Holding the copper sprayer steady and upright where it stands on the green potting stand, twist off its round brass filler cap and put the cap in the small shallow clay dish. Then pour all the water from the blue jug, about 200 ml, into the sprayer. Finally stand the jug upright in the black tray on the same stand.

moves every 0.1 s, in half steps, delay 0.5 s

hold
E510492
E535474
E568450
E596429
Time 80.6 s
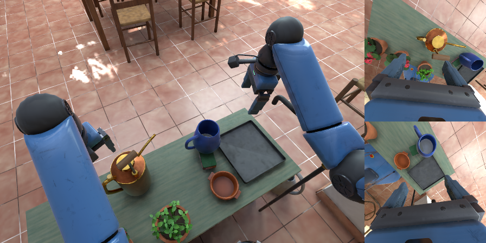C556 R553627353493600506496494600094e583595279 L442627300496600509568496573094e481593228

E608420
E601425
E575444
hold
R500500500
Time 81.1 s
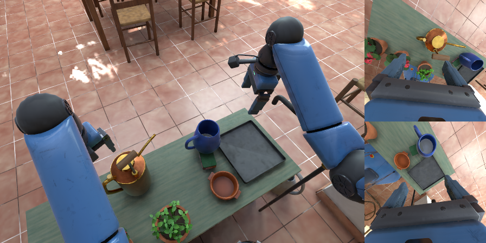C556 R553627353493600506496494600094e583595279 L442627300496600509569496573094e481593229

hold
hold
hold
hold
hold
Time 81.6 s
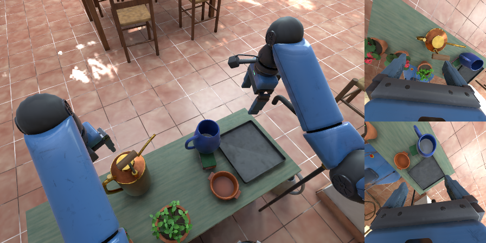C556 R553627353493600506496494600094e583595279 L442627300496600509569496573094e481593229

R490496497501496503480 L500498504498490499495
R477492496504490505460 L500498509498476496489
R456490493508482509460 L497498517497456494500
R437486489512474516460 L495498525495438493486
R420480487514466520460 L495496529492422491500
R409476483515462522465 L496494532490410490500
R402476481517460523500 L497490533488404493500
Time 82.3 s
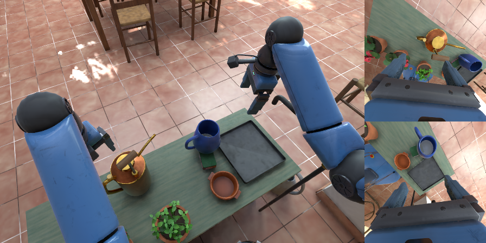C556 R551627353492599507494493600094e583595279 L442627301496600508564496577094e481593229

R402476481518460524500 L498488531487402495500
R402474481518460524500 L500486528486402497500
R403474480517458523500 L501482526485404498500
R403474480517458523500 L504480525483404502500
R403474480516460525500 L506478522482402504500
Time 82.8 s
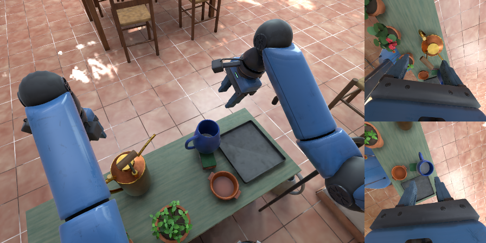C556 R533622350475596514470479593046e580596276 L441626308502600500508500600080e477585239

R406472479516460525500 L506476517481404505500
R408472480517460523500 L507474516477404508500
R420476482516466521500 L510474515476406509500
R435480484512472519500 L509472512476410509500
R456488489507480511500 L509474508478420510500
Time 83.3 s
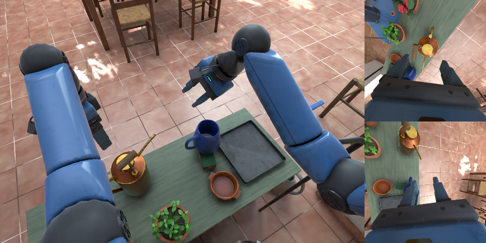C556 R503615345447584514443453567040e575595275 L442622316509599489419514557080e472572251

R476492493505490507500 L509476505482436511500
R490496497502496504500 L508484502487456506500
L504490500494474503500
L503494499496488502500
hold
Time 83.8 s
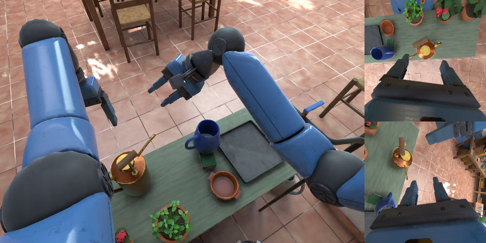C556 R481609340430571504436434539040e569592277 L444615320516596478405508469080e469557260

hold
hold
R500502500 L500502500
R501508498e500510500 L500510500e500510500
R501518498e500520500 L500520500e501524498
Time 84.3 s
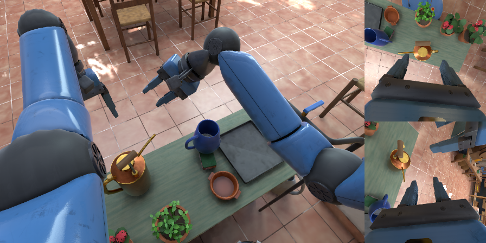C556 R478608340428569503436432536040e568591278 L445612321518595475419499442080e468551263

R500528500e500530500 L500530500e501534498
R500536500e500536500 L500536500e500538500
R500546500e501540498 L500546500e500540500
R500550500e501542498 L500550500e500538500
R500548500e501542498 L500546500e500538500
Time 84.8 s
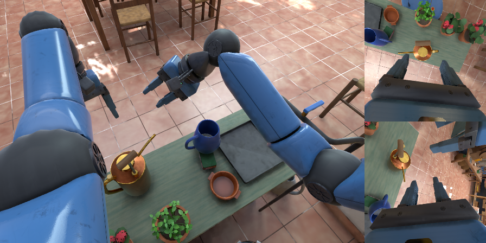C556 R479609340428569503436432536040e568592278 L445613321518595475419500442080e468551263

R501542498e500540500 L500540500e500540500
R501540498e500540500 L500538500e500542500
R500540500e500540500 L500540500e500544500
R500540500e500542500 L500542500e500544500
R500540500e500542500 L500542500e500544500
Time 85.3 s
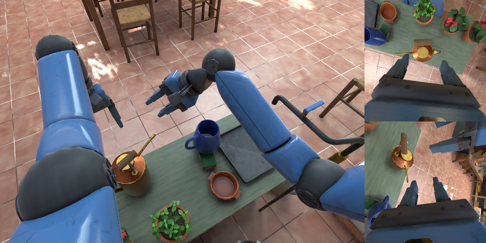C556 R478622340428569503436432536040e568602277 L445626321518595475419500442080e468561263

R500542500e500542500 L500542500e500544500
R501542498e500542500 L500540500e501544498
R501540498e500542500 L501540498e501544498
R500540500e500540500 L501540498e501544498
R500540500e500540500 L500540500e500542500
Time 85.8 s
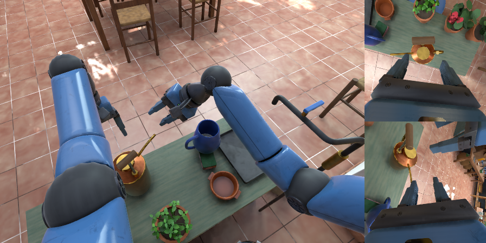C556 R478634340428569503436432536040e568614277 L445638321518595475419500442080e468573264

R500540500e500542500 L500540500e500542500
R500540500e500542500 L500540500e500542500
R500540500e500542500 L500542500e500542500
R501542498e500542500 L500542500e500544500
R501540498e500542500 L500540500e501544498
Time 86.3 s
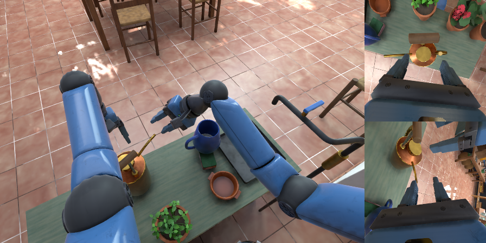C556 R478644340428569503436432536040e568626277 L445648321518595475419500442080e468585263

R500534500e499540502 L500534500e501544498
R500526500e498534503 L500526500e501540498
R500514500e499520502 L500516500e501526498
R500504500
hold
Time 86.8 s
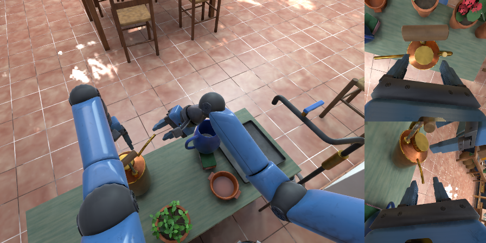C556 R478657340428569503436432536040e568638278 L445661321518595475419500442080e468597264

hold
hold
hold
R495506501 L501506498500502500500
R486512501500500500497 L505510496500506500500
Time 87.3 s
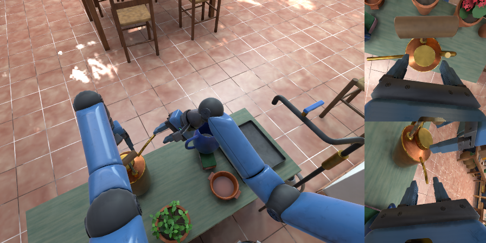C556 R478662340428569503436432536040e568645278 L445666321518595475419500442080e468605264

R474522501 L506518494501510498500
R465530501 L507524492503514499497
R461534501 L507528492502518501500
R464534503500500500497 L506526494500522500500
R471528502 L505518496500528500500
R478522499 L504514498500532500500
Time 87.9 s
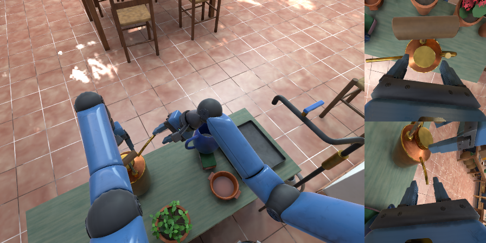C556 R477664340428569503436432536040e567645278 L446667321517595474417500444080e469606263

R484514500 L501508498500532500500
R491508500500500500494 L498502499500530500500
L500500500500524500497
R500500500500500500494 L500500500500514500497
L501500498500506500497
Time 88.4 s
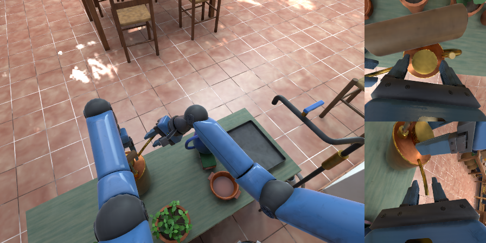C556 R468672341428570503436432536034e562642280 L447673319513595473409501458077e471610262

R500500500500500500494
L500498500
R501500498500500500494
hold
R500498500500500500496
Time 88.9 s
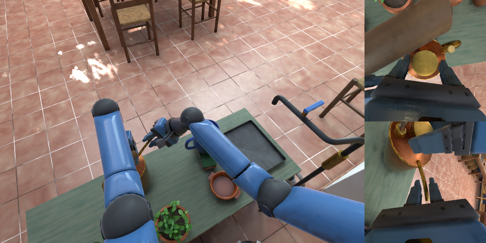C556 R465675341428570503436432536022e560641280 L447675319506595470401501484074e473611263

hold
hold
hold
R500500500498502503497 L502500501499500502500
L501500503499500502476
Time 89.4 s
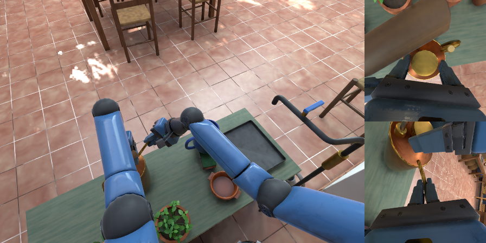C556 R465675341428570503436432536011e560641280 L447675319505595470401501485074e474611263

L501500503
hold
hold
hold
hold
hold
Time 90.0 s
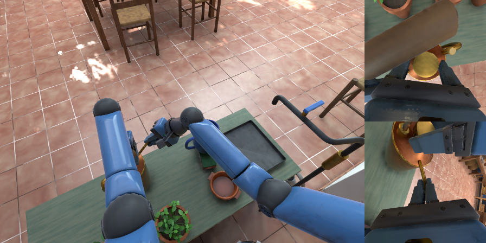C556 R465675341429570503435433535010e560641280 L447675319505595469401500485074e474610263

hold
L504500500500498500500
L504500500500492500500
L504500500500484500500
R498498499 L503500499500468500500
L502500501501454498500
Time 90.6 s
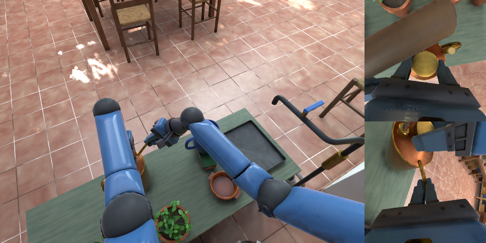C556 R465675341429570503435433535010e560641280 L447675319504595469401500485062e474610263

L503500502501442498500
L503500502500430500500
L503500502500424500500
L503500502500422500500
L503500502500426500500
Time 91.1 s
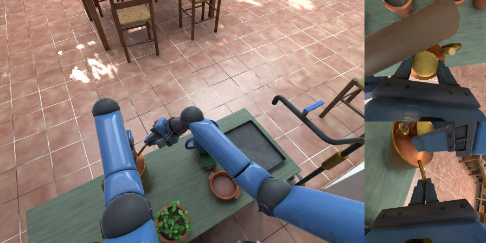C556 R465675341429570502435433535010e560640281 L447675319506595470403499477061e473610263

L503500502500428500500
L502500501502428501500
L502500501502432501500
L502500501500448500500
L503500499500468500514
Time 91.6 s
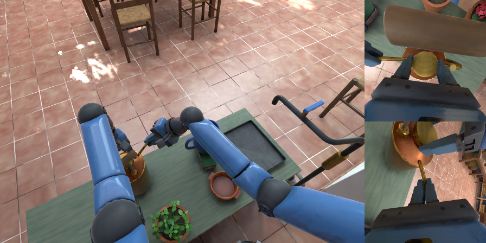C556 R465675341429570503435433535010e560641280 L447675319523595479434500425061e469612260

L503500499502484501510
hold
hold
L500498500500504500500
L498500499500516500500
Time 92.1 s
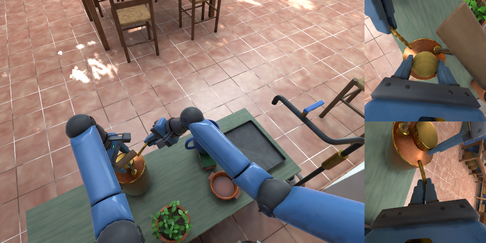C556 R465675341429570503435433535010e560641280 L448675320531595497491500400061e468623252

L498500499500532500500
L501500498500552500500
L501498498499568502500
L498498499499574502500
L498498499500576500500
